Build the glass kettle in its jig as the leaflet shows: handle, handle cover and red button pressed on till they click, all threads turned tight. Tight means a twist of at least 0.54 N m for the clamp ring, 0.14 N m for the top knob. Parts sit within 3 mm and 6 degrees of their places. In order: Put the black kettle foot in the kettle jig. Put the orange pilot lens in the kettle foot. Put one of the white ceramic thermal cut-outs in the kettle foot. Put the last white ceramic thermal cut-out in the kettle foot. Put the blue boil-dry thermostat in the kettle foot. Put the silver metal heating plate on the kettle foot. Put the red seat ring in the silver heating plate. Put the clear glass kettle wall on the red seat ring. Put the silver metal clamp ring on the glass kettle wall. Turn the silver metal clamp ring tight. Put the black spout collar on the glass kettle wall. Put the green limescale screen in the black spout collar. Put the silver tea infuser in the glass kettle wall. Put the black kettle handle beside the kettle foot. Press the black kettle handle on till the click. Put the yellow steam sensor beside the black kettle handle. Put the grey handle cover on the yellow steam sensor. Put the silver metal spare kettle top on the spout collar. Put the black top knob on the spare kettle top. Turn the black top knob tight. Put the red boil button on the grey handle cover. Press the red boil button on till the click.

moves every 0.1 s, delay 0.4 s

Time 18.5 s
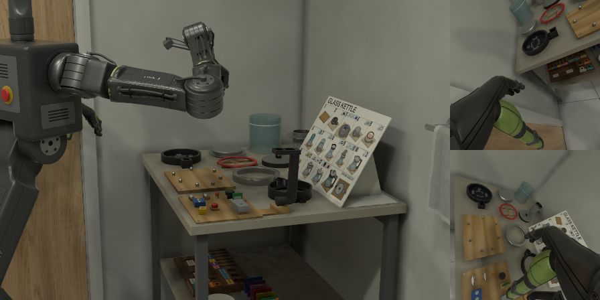C514 R488581726500600500544500590096t515488623i524605624m506606625r490540567l479539562e486563635 L374627814500600500423500436096t515512623i521394624m504394625r487393622l472396602e301618765

R483524540504499498500t500513500i500489500m500488500
R482525542504499498500t500513500i500489500m501488500
R481526543504499498500t500512500i500488500m501488500e498518537
R481526543505500498500t500510500i500488500m500488500
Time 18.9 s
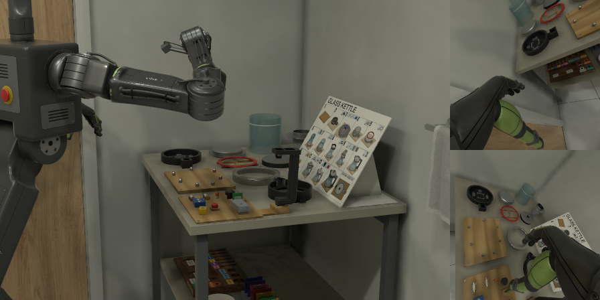C514 R486585733501600502544498590075t515502624i524589626m506593625r490540566l478539560e487566641 L374626814500600500423500436096t515512623i521394624m504394625r487393622l472396602e301618765

R482526543505500498500t500509500i500494500m500489500
R482526543505499498500t500502500i500496500m500495500
R482526543505499498500t500503500m500497500
R482526543505500498500t500500499i500498500
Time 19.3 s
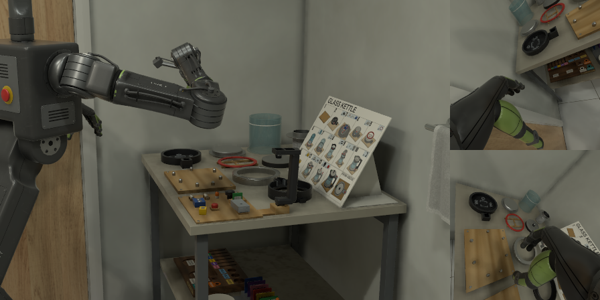C514 R479596751503600507542492590045t515517624i524576626m507578625r490540566l478539560e487574656 L374627814500600500423500436096t515512623i521394624m504394625r487393622l472396602e301618765

R482527543504500498500t501510498i499494498m500494498r500500499l501501499
R483526543504500498500t500501500i500499500m500499500r501500500l501500500
R483526542505499498500t501510498i499495498m500495498r500500499l501500499e480514533
R483527542505499498500t499498501i500503501m500503501r500500501l500500501e478512532
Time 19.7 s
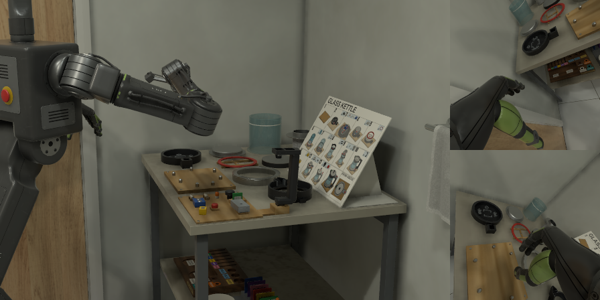C514 R471608771506599514541485590030t515523624i524568626m506569625r490540566l478539560e483583672 L374627814500600500423500436096t515512623i521394624m504394625r487393622l472396602e301618765

R483527543505500498500e474512533
R483526543505500498500i501504501m500503501
R483527543505500499500
R484526542505499499500t500499500
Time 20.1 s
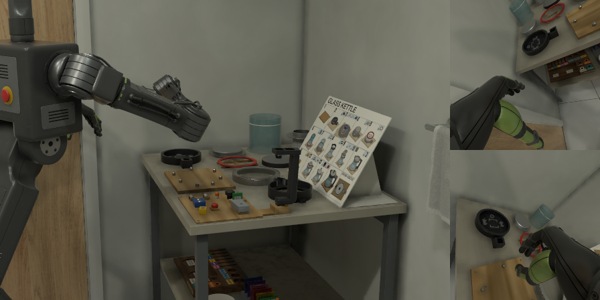C514 R464620790509598519540479589022t516528624i523565625m506565625r490540565l479539559e474590687 L374627814500600500423500436096t515512623i521394624m504394625r487393622l472396602e301618765

R485525538504499498500
R487521533504500498500
R491516525
R495510515503500499500e484493516
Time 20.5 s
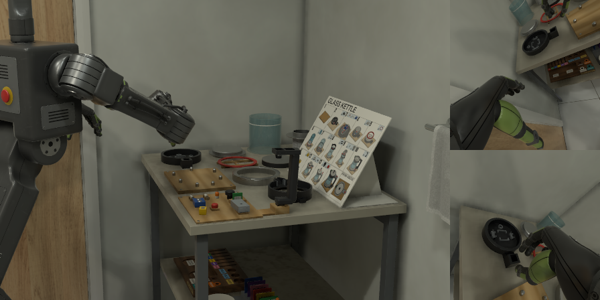C514 R456632809511596525539472588025t515527624i524567625m506567625r490540566l478539560e462595701 L374627814500600500423500436096t515512623i521394624m504394625r487393622l472396602e301618765

R499504506
hold
hold
hold
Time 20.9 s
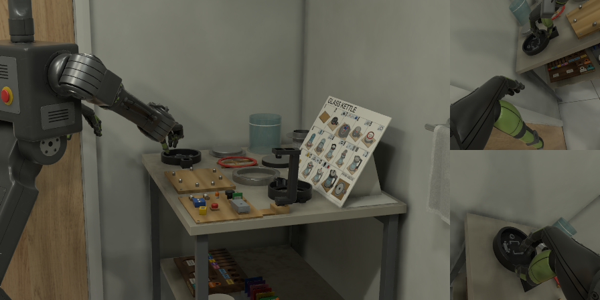C514 R450641824513595530537468587026t515527624i524567625m506567625r490540566l478539560e447595713 L374627814500600500423500436096t515512623i521394624m504394625r487393622l472396602e301618765

hold
hold
hold
R501498498
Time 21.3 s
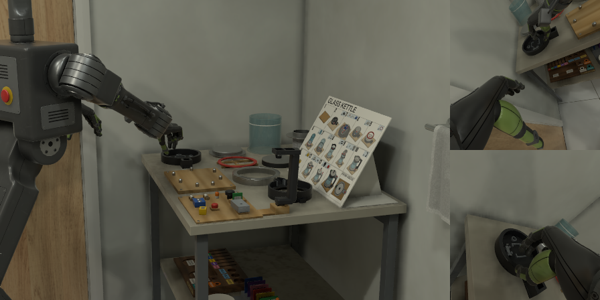C514 R450643826513594532536466587026t515527624i524567625m506567625r490540566l478539560e446594714 L374627814500600500423500436096t515512623i521394624m504394625r487393622l472396602e301618765

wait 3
R503505498
R505511497500501500500e500496503
R504514496e500494504
R503513497e498496504
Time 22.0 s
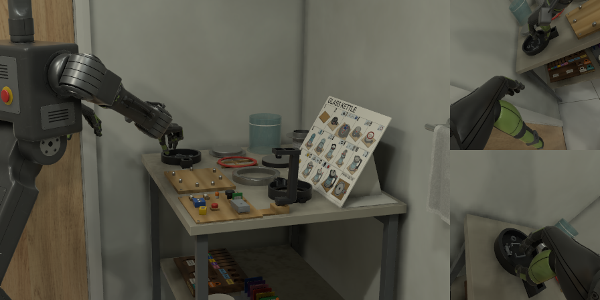C514 R450642826513594531537466587026t515527624i524567625m506567625r490540566l478539560e447594714 L374627814500600500423500436096t515512623i521394624m504394625r487393622l472396602e301618765

R501513498e494500504
R500511498
R500505498
R500501498
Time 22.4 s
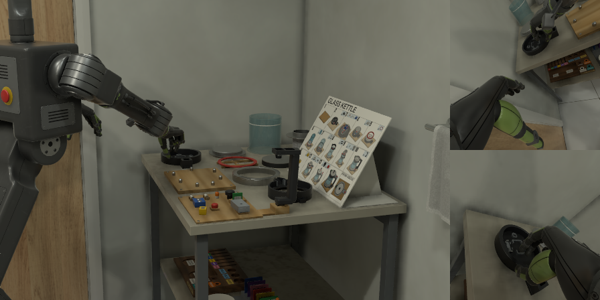C514 R452647826514594531537466586026t515527624i524567625m506567625r490540566l478539560e447593715 L374627814500600500423500436096t515512623i521394624m504394625r487393622l472396602e301618765

hold
Rt500504500i500495500m500495500
hold
Rt500504500i500495500m500495500
